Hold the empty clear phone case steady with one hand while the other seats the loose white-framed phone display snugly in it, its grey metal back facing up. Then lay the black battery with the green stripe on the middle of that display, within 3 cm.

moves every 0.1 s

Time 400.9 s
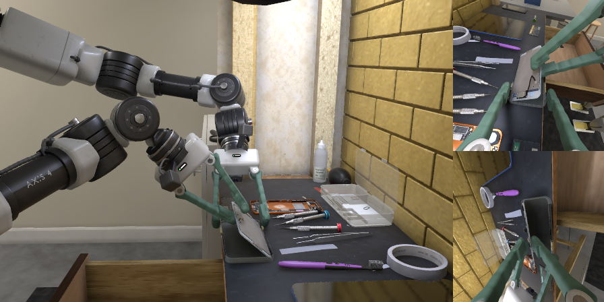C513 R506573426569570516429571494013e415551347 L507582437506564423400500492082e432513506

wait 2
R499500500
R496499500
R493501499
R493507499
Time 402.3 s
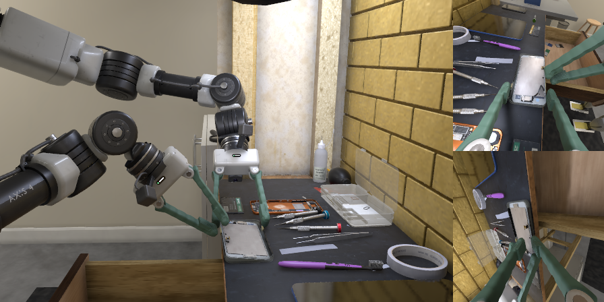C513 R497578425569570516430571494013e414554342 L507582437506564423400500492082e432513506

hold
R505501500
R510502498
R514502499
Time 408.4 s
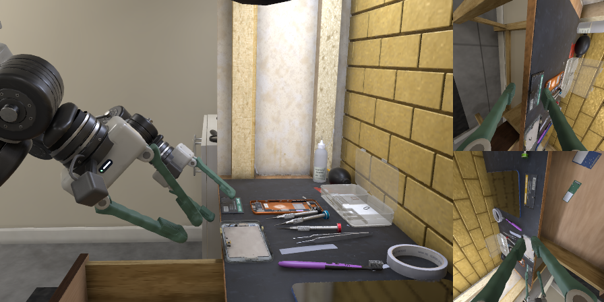C513 R487557376563570532433571478013e383570336 L497586473576564493564424494060e374554523

L501503500
L503509500500501500500
L504512500
L502510499
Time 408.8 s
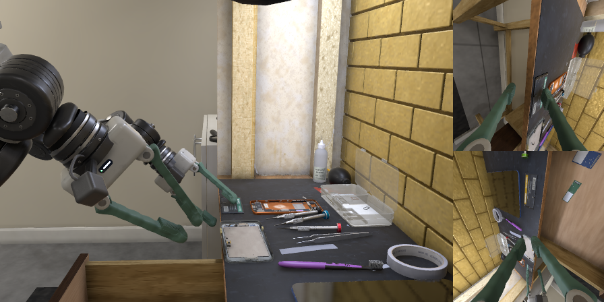C513 R487557376563570532433571478013e383570336 L498589473576565492564424494060e374554523

L497506499
L490504499
L485503499
L483503499
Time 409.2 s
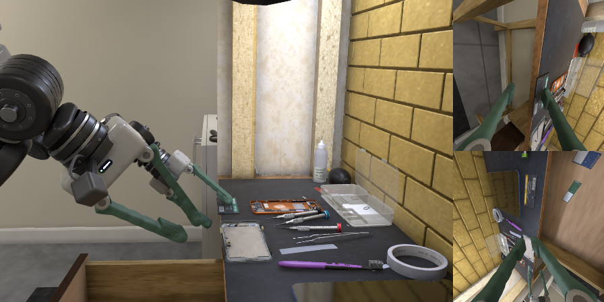C513 R487557376563570532433571478013e383570336 L495590472577564492564423494061e371554524

L486501500
L493496500
L499491500499500496500e491502499
L502488501495499489500e475509493
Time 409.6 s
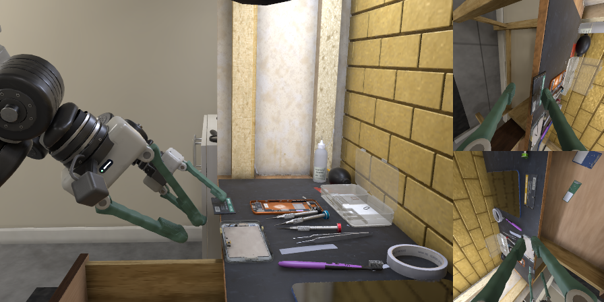C513 R487557376563570532433571478013e383570336 L492588472578562492562422494060e367554525

L501490503494498486500e470510493
L501492504496498488500
L501495503497499492500
L501497501498499495500
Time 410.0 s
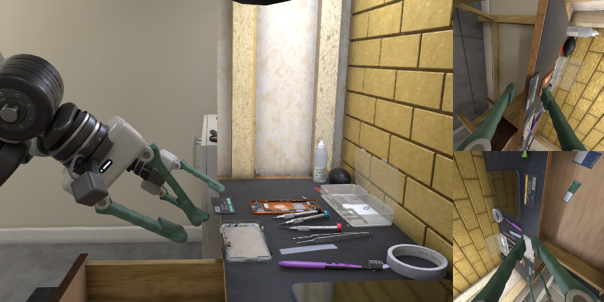C513 R487557376563570532433571478013e383570336 L493585473587548489549413501060e358557523

hold
hold
hold
L504498499500497500460
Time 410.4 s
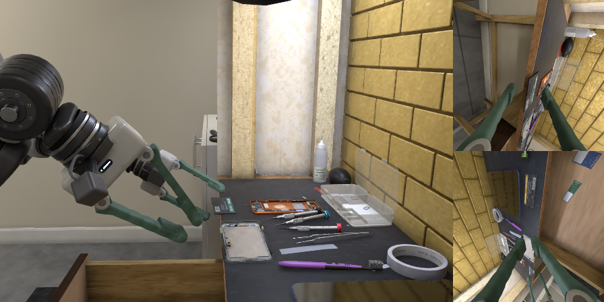C513 R487557376563570532433571478013e383570336 L493584474588547490547412502060e357557522

L507495499500494500460
L505493498501495500460
L503492499501498500466
L502493500
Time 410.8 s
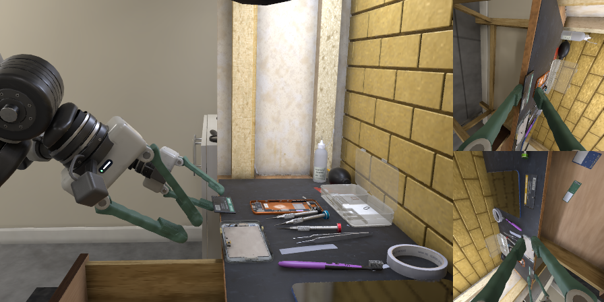C513 R487557376563570532433571478013e383570336 L495581473588547495547412505020e359560518

L501495501
hold
hold
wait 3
L500500500500500500481
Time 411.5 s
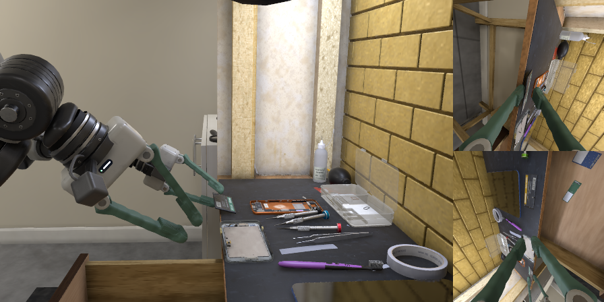C513 R487557376563570532433571478013e383570336 L495580473588547495547412504019e360560519

hold
hold
hold
hold
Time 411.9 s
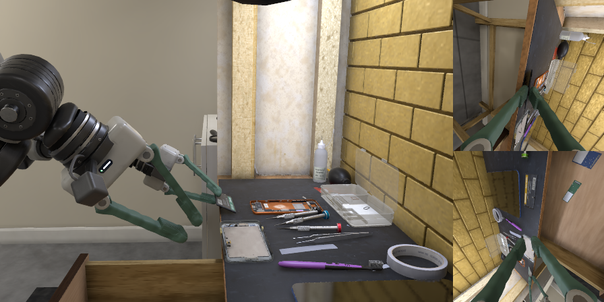C513 R487557376563570532433571478013e383570336 L495580473588547495547412504003e360560519

hold
L500493500
L500482500
L503475489499500503500
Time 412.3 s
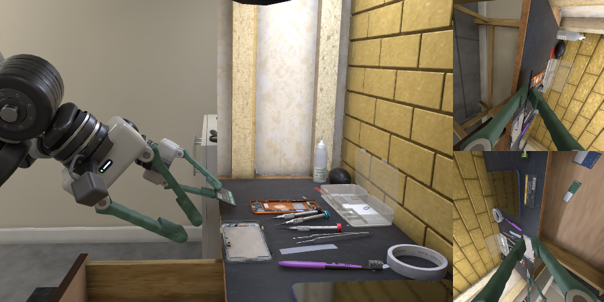C513 R487557376563570532433571478013e383570336 L495576473588547495547412505002e361559519

L508475470499501508500
L511480458499501511500
L511488457499501512500
L511494458499501512500
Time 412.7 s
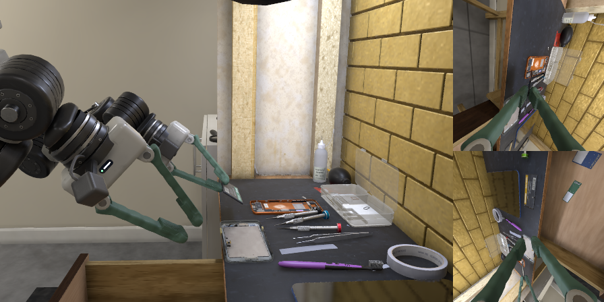C513 R487558376563571532433571478013e383570336 L500568456580560494560420505002e377562507

L510496461499501511500
L509496463499501510500
L508496463499501509500
L509500459499501509500
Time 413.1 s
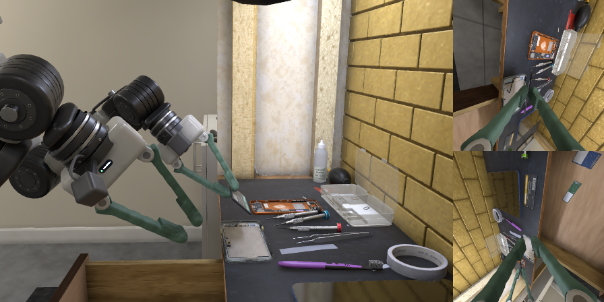C513 R487557376563570532433571478013e383570336 L504567439570571491571430506002e390566477

L510506455499501509500
L509510463499501506500
L506511476
L503509489
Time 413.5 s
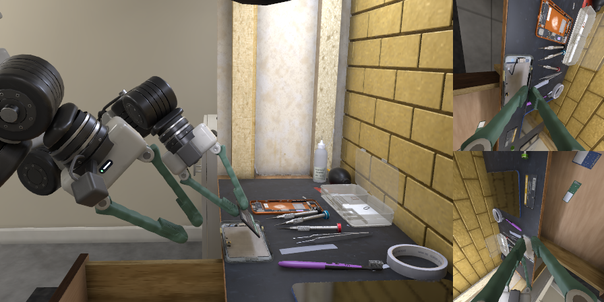C513 R487558376563570532433571478013e383570336 L507571425565576490576436506002e399562470

L501505496500500500500
L500503498
hold
hold
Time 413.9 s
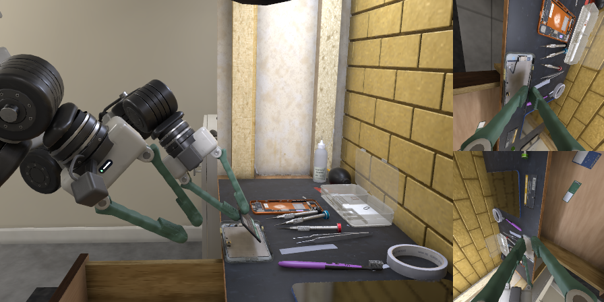C513 R487558376563570532433571478013e383570336 L507572424564576491576436506002e400561471

hold
hold
L501503500
L502507500501500500500
